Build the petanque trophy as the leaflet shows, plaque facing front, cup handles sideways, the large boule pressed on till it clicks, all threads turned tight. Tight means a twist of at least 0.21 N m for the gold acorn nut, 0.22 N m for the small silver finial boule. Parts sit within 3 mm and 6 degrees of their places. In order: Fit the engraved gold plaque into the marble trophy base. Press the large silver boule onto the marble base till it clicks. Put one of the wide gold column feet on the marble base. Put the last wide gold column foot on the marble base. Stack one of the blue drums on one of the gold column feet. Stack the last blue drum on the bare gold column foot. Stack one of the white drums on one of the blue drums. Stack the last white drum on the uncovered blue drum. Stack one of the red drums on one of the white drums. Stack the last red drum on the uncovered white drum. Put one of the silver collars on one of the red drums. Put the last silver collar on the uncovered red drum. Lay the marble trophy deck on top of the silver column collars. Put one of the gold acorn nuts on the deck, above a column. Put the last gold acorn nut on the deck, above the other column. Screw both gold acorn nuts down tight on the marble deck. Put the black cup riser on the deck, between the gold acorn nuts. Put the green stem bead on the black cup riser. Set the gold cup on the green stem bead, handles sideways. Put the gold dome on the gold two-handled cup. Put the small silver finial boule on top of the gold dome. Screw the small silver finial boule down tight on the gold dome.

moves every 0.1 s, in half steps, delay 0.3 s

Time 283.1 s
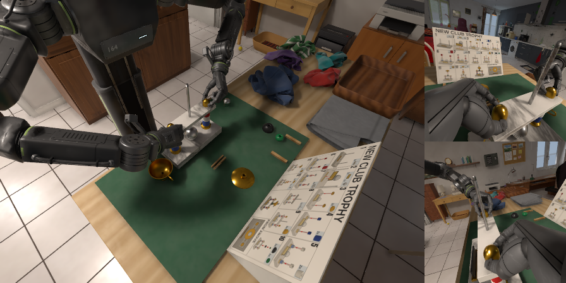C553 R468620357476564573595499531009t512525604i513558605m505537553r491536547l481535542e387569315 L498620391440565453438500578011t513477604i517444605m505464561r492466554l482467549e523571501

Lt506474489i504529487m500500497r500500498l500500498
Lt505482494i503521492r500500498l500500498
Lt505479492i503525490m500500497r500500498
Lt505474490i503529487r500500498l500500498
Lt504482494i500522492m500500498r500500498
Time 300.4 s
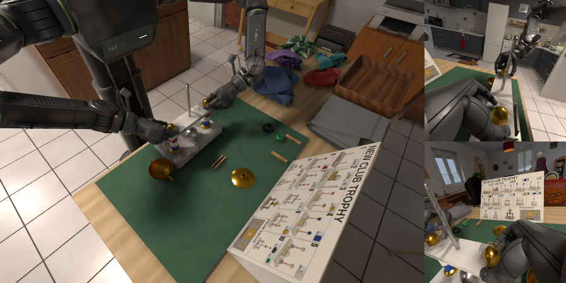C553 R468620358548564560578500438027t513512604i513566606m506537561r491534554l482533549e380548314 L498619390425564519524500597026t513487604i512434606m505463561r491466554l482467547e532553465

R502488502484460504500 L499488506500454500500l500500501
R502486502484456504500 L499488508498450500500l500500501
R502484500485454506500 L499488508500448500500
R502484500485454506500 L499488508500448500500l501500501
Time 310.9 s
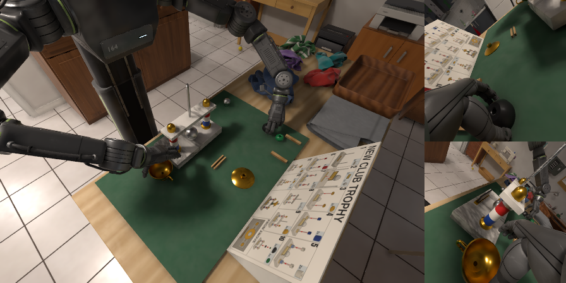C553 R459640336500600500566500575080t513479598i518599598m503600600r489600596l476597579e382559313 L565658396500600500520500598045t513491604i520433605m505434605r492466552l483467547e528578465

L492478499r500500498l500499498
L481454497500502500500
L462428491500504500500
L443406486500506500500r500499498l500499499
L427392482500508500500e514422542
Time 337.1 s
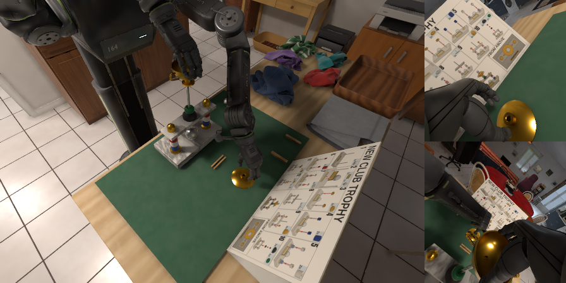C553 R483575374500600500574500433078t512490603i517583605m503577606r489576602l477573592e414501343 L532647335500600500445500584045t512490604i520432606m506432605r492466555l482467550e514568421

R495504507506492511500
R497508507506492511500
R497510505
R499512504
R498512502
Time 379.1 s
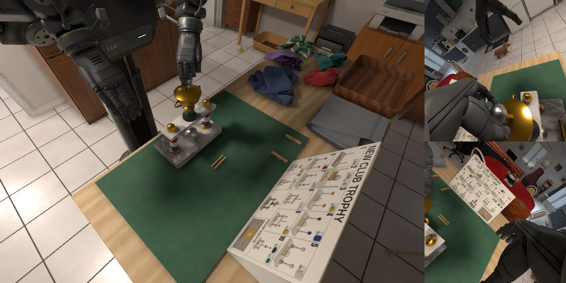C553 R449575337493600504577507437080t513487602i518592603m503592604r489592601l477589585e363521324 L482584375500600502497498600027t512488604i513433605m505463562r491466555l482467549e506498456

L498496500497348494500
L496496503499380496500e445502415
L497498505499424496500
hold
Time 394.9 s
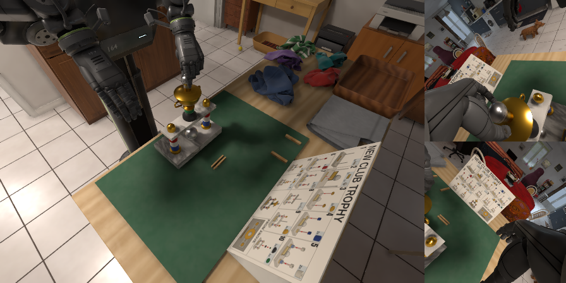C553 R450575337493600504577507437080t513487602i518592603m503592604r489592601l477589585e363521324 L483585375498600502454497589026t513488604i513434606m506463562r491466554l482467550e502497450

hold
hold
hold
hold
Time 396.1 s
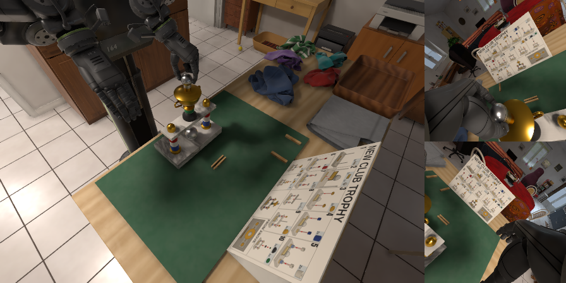C553 R449575337493600504577507437080t513487602i518592603m503592604r489592601l477589585e363521324 L482584374500600500406500534018t512482604i512439606m506463562r491466555l482467550e494497435

L499498504500600502500t501481495r500500498
L499498504498630502500i503520494m500500497r500500498l501499498
L499498504498644500500r500500498
L499498504498646500500m500500497r500500498l501500498
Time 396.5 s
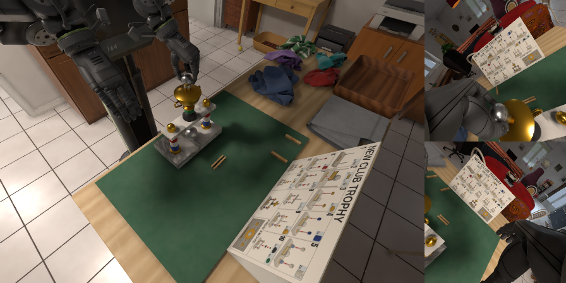C553 R449575337493600504577507437080t513487602i518592603m503592604r489592601l477589585e363521324 L482584374500600500411500546016t513481604i512441605m506463560r491466554l482467548e497498437

L499498506498644500500r500500498l500500498
L499498504496640501500
L500498502494634501500m500500498r500500498l500500498
L500498502494634503500
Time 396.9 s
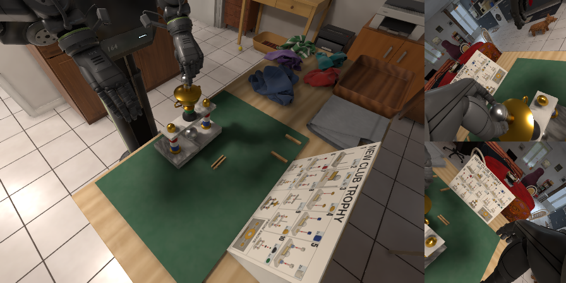C553 R450575337493600504577507437080t513487602i518592603m503592604r489592601l477589585e363521324 L482584374500600502463498593016t513480604i512441605m506463557r492466552l483466546e512505452

L502498502496638503500m500500498r500499498l500499498
L500498502498646502500
L500498502499652504500e525616432
L498498502499652504500
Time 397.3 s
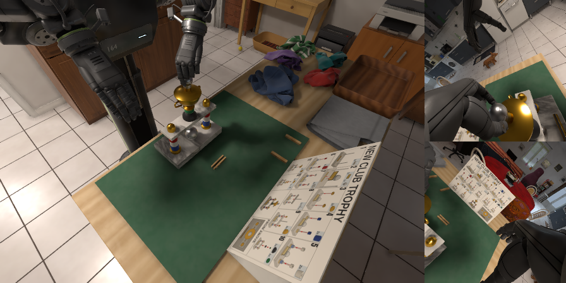C553 R449575337494600504577507437080t513487602i518592603m503592604r489592601l477589585e363521324 L482584375501600502534498594016t512480604i512441605m506463555r492466549l482467544e522518459

L498498502499648506500m500499499r500499499l500499500e483552397
L498498502499624504500e475520409
L498498502501582504500
hold
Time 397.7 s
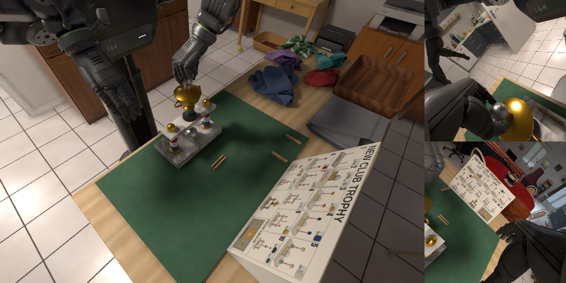C553 R449575337493600504577507437080t513487602i518592603m503592604r489592601l477589585e363521324 L483584374502600501590498543016t514480604i512441605m506463553r492465548l482466543e528536452

hold
L499498504
hold
hold
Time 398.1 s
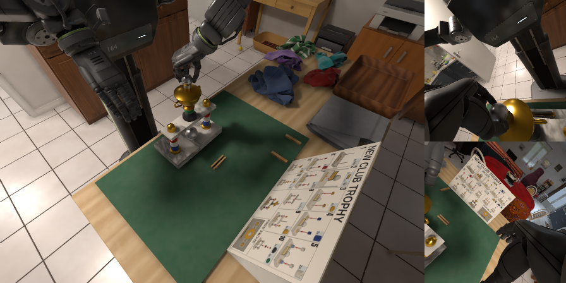C553 R449575337493600504577507437080t513487602i518592603m503592604r489592601l477589585e363521324 L482584374499600500600501492016t514480604i512441605m506462553r492464547l482465543e525539441

L499498504500494500500t499490498i502512498
L499498504500482500500t500499500i500501500
L498498502500444498500t500501500i500499500e512484543
L500498502500404498500i500498500
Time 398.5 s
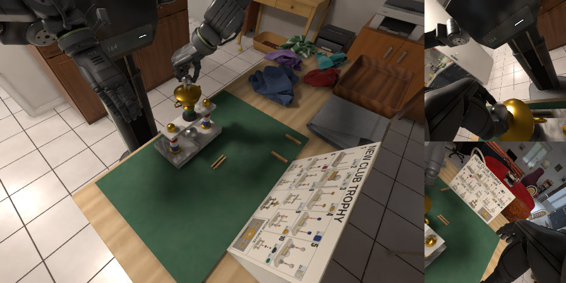C553 R449575337493600504577507437080t513487602i518592603m503592604r489592601l477589585e363521324 L482584374500600500599500489016t514480604i512441605m506462553r492464547l482465543e525539440

L501498504500372500500t501501500i500498500e513448593
L501498504498356502500t501502500i500497500
L499496504496352503500t500505500i500495500m500501503r500501502l500500501e479392582
L497496505496354503500m500500505r500501503l500502504
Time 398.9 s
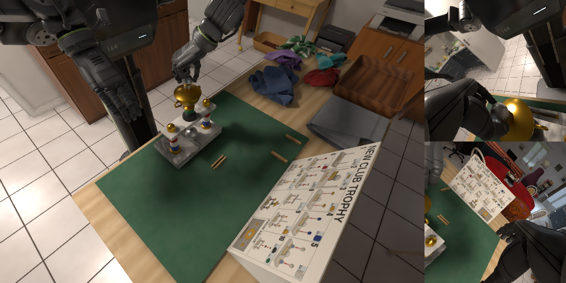C553 R449575337493600504577507437080t513487602i518592603m503592604r489592601l477589585e363521324 L482585374501600501598499520019t513483604i512439606m506462553r492464547l482465543e526537445

L494494503494366503500t499503500m500500505l500501503e406328521
L494494503494382503500m499500505r500501505l501502504
L497496507496392503500m499501504l500500502e367348474
L499498508500386502500m500501504r500501504e417416471
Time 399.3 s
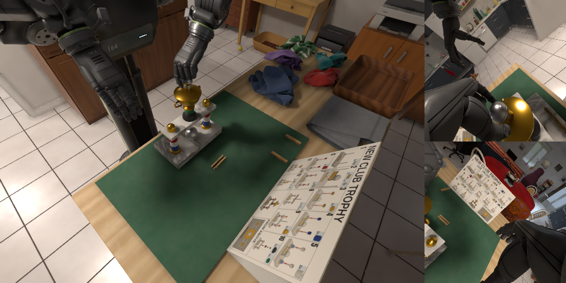C553 R449575338493600504577507437080t513487602i518592603m503592604r489592601l477589585e363521324 L483585374502600502555498584026t513487604i512434606m506463556r492465550l482466545e524522457

L501498506498372502500l500500501e456468460
L502496502496358499500l501501502
L506494497493350497500r500500501e456492415
L502494498495346497500e451500400
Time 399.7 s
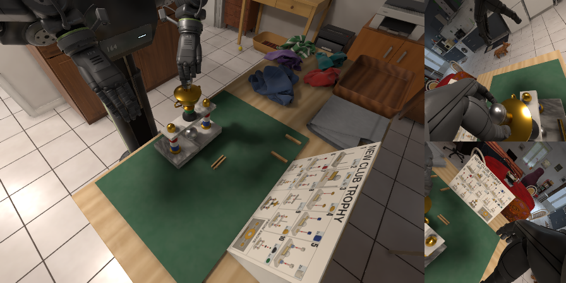C553 R449575337493600504577507437080t513487602i518592603m503592604r489592601l477589585e363521324 L482585375500600503497497600026t513487604i512434606m505464562r492466554l481466548e507499456

L498496500497348496500
L496496503499382496500
L497498505
hold
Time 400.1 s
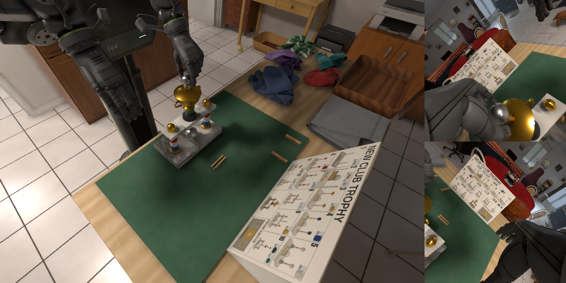C553 R449575337493600504577507437080t513487602i518592603m503592604r489592601l477589585e363521324 L483584374498600500427498568026t513488604i512434606m506464562r492467556l482467550e501497445

L499500506500488498500
hold
hold
hold
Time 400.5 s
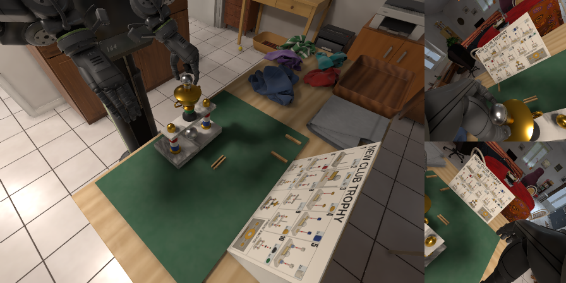C553 R449575337493600504577507437080t513487602i518592603m503592604r489592601l477589585e363521324 L482584374499600500406500534026t513488604i512434606m506464562r492467556l482467550e495498435

L500498502500502500500t499498500i500502500
L500498502500504500500t499493500i500508500
L501498504500506500500t500498500i500504500
L501498504500508500500t501493499i501507499m500500499r500500499
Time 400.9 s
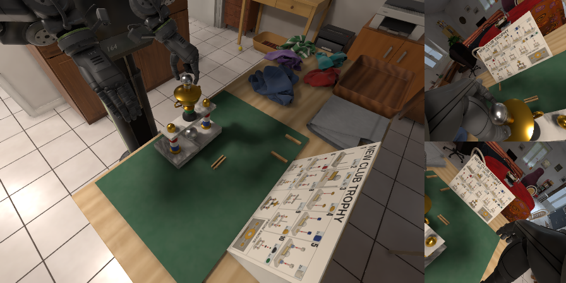C553 R449575337493600504577507437080t513487602i518592603m503592604r489592601l477589585e363521324 L482584374500600500405500532026t513487604i512434606m506464562r492467556l482467550e495498435

L501500504500514500500t501486497i502513497m500500497r500500498l500500498
L500500502500526500500t502479495i503520494r500500497
L498498502500562500500m500500497l501500498e552520541
L498498502500600500500m500500497r500500498l501500498
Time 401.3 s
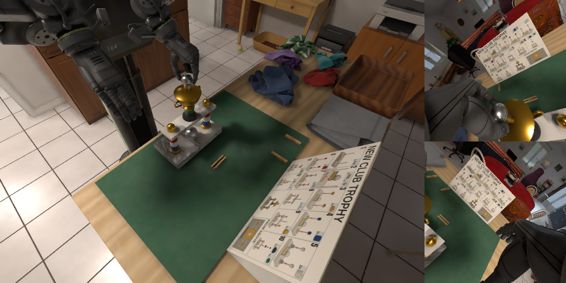C553 R449575337493600504577507437080t513487602i518592603m503592604r489592601l477589585e363521324 L482584374500600500407500536017t513482604i513440605m506464562r492467555l482467550e495498435

L501498504500630500500r500500498
L501498504498644500500m500500497r500500498l500500498
L499500504498648500500r500500498l500500498
L499500504498648500500
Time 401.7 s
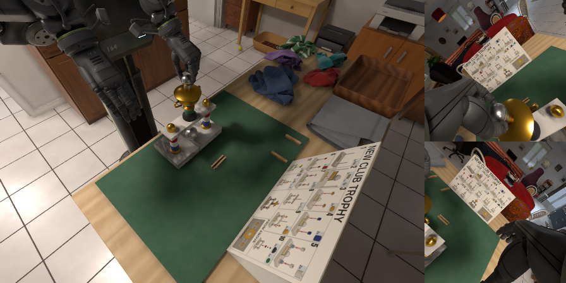C553 R449575337493600504577507437080t513487602i518592603m503592604r489592601l477589585e363521324 L482584374500600501424499565015t512480604i513441605m506463558r492467552l483467547e501500440

L498498502496644501500m500500498r500500498l500499498e572582565
L498498502494638501500e581624541
L500498500494638503500
L500498502496642503500m500499499r499499499l500499499
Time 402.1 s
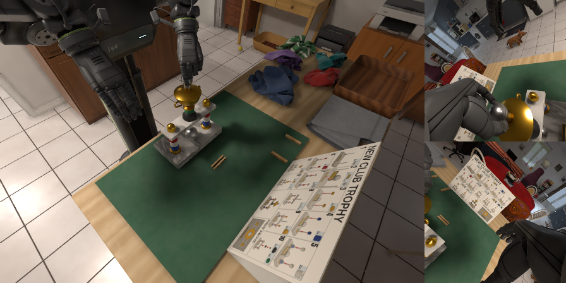C553 R450575337493600504577507437080t513487602i518592603m503592604r489592601l477589585e363521324 L482585375500600503492497600015t513479604i513440605m506463555r492467550l483467545e515508455

L500498502499650504500
L498498502499654504500e514602425
L496498503499652506500e492566404
L496498503501646506500r500499499l500499500e475526398
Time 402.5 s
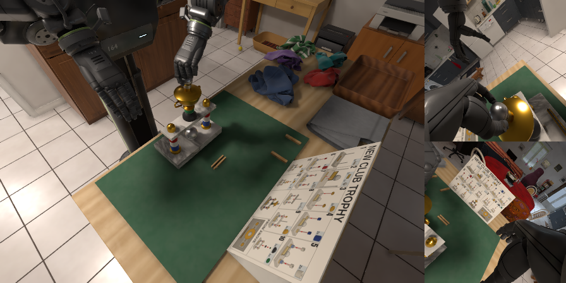C553 R449575337493600504577507437080t513487602i518592603m503592604r489592601l477589585e363521324 L483585375502600501561498579015t514479604i514440605m506463553r492466548l482466543e526527459

L497498505501616504500e469494413
L497498505501574504500
hold
hold
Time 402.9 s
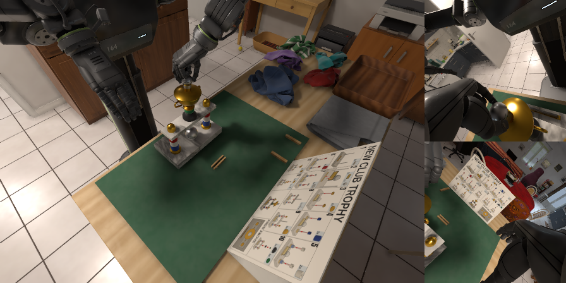C553 R449575337493600504577507437080t513487602i518592603m503592604r489592601l477589585e363521324 L483585374501600500599499512015t514479604i514440605m506462553r491465548l482465543e527539447

hold
hold
Lt501483495r500499500
L498498502500494500500t500492498i500509498
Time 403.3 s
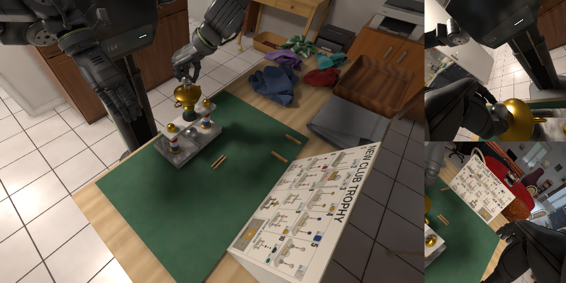C553 R449575337493600504577507437080t513487602i518592603m503592604r489592601l477589585e363521324 L483585374500600500599500489015t514480604i514441605m506462553r491465547l482465543e524538440

L498498502500482500500t500499500i500499500r500501500
L499498504500444500500t500501500r500501500
L500498502500404500500t500501500i500498500e516470572
L499500504500372500500t501501500i500498500
L501498504498356500500t501502500i500497500e499422593
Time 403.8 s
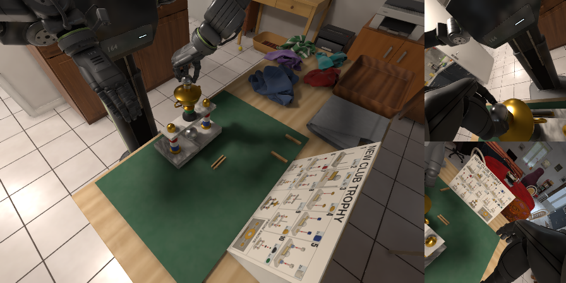C553 R449575337493600504577507437080t513487602i518592603m503592604r489592601l477589585e363521324 L482585374500600500600500491017t513481604i513440605m506462553r492465548l482465543e525538441

L499496504498352502500t500505500i500495500m500501504r500500502l500500502
L496496503496354503500i499497500m500501506r500501505l500502504e441352551
L496496503495374505500m500501506l500501503
L496494503494398503500m500500505l501502504e384334494
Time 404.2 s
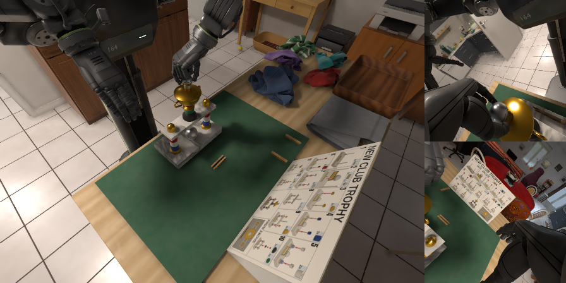C553 R449575337493600504577507437080t513487602i518592603m503592604r489592601l477589585e363521324 L483585374502600501588498547020t514483604i513437605m506462553r492465548l482465543e526531452

L497494505496418503500r500500502
L499496506498428500500m500500502e336358457
L501500508502420500500r500500502l500500502e382410464
L501500508502396502500e458474474
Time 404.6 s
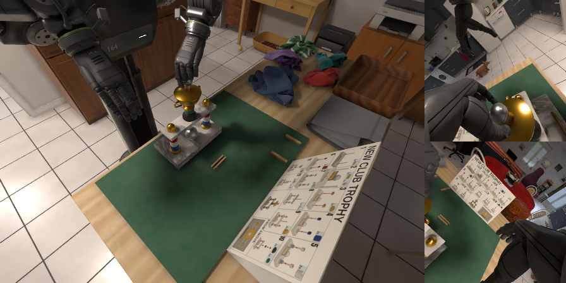C553 R449575337493600504577508437080t513487602i518592603m503592604r489592601l477589585e363521324 L482585374501600501536499593026t513487604i512434605m506464560r492466552l482466547e516509458

L501498504498372502500e501512465
L504494499494354499500r500500501e504522443
L504494497493348497500e503532419
L500494500495346497500i500499500e484530403
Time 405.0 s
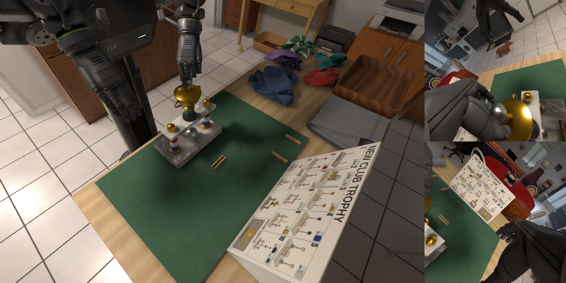C553 R449575337493600504577507437080t513487602i518592603m503592604r489592601l477589585e363521324 L482585375500600503494497600026t513487604i512434605m506464562r492467555l482467550e498492452

L496496503498366498500
L495498505500408498500
L497500507502448498500
L499500506
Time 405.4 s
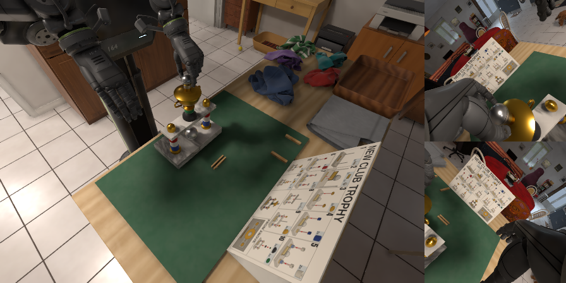C553 R450575337493600504577507437080t513487602i518592603m503592604r489592601l477589585e363521324 L483585374499600500426499567026t513488604i512434605m506464562r492467555l482467550e498496443

hold
hold
hold
hold
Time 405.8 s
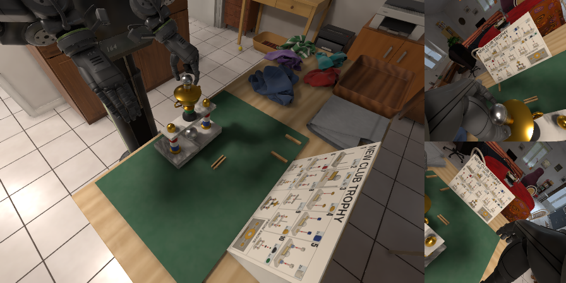C553 R449575337493600504577507437080t513487602i518592603m503592604r489592601l477589585e363521324 L482584374500600500405500532026t513488604i512433605m506464562r492467555l482467550e495498435

L499498504500502500500t499495500i500505500
Lt499489500i500511500
L501498504500506500500t500496500i501503500
L501500504500508500500t501490498i501509498m500500499r500499498l500500498
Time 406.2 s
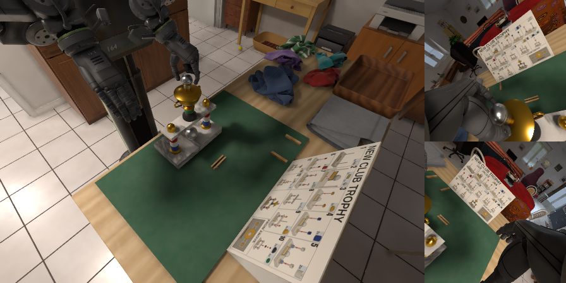C553 R449575337493600504577507437080t513487602i518592603m503592604r489592601l477589585e363521324 L482585374500600500405500531026t513488604i512433605m506464562r492467555l482467550e494498434

L498500502500514500500t501484496i502515496m500500497r500500497
L498500502500526500500t501481495i502518495l501500498
L498498502500562502500t501481495i503518495m500500497r500500498l501500498e555518543
L501498504500600502500i503519495m500500497r500500498e589538572
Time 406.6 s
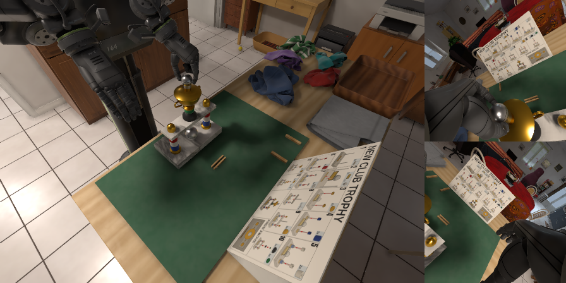C553 R449575337493600504577507437080t513487602i518592603m503592604r489592601l477589585e363521324 L482584374500600500406500533018t513482605i513439605m506464562r492466555l482467550e495498435

L501498504498630500500t501484496i502516496r500500498l500500498
L501498504498644500500t501486497i501514497m500500497r500500498l500500498
L501498504498648500500t501484496i502515496r500500498e585556599
L499500504498648500500t501481495i503518495m500500498r500500498l500499498
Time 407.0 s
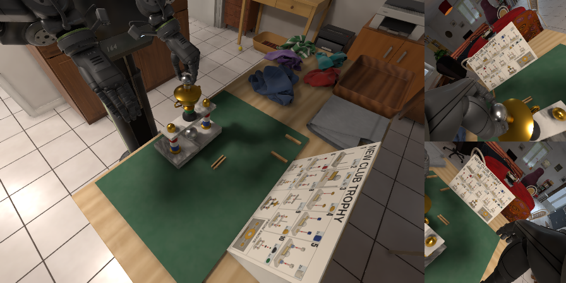C553 R449575337494600504577507437080t513487602i518592603m503592604r489592601l477589585e363521324 L482585374500600501418499557015t512480604i513440605m506464558r492466552l483467547e501500440

L501498504496644501500i503519495m500499498r500499498
L500498502494636501500e569598543
L502498500494636503500t501483495l500499499
L502498500496640503500
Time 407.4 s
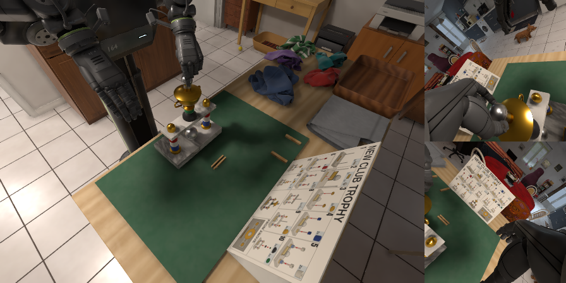C553 R449575337493600504577507437080t513487602i518592603m503592604r489592601l477589585e363521324 L482585375500600502481498598015t513480604i513440605m506464555r492467549l482467545e515508454

L500498500499648504500m500499499r499499499l500499499e544634457
L500498502499652504500
L498498502499652506500e501584411
L498498502499648506500e482544400
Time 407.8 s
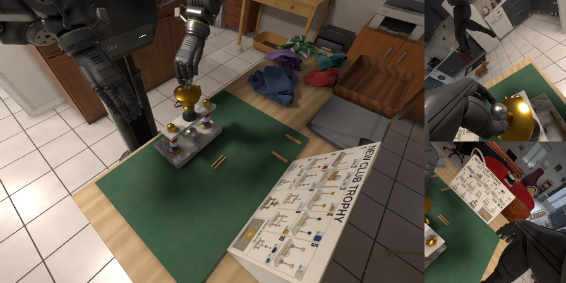C553 R449575338494600504577507437080t513487602i518592603m503592604r489592601l477589585e363521324 L482585375502600501551498586016t514480605i513440605m506463553r492466548l482465543e525524459

L496498503501622506500e471506409
L496498503501580504500
hold
Lt498482495i502519494r500499499
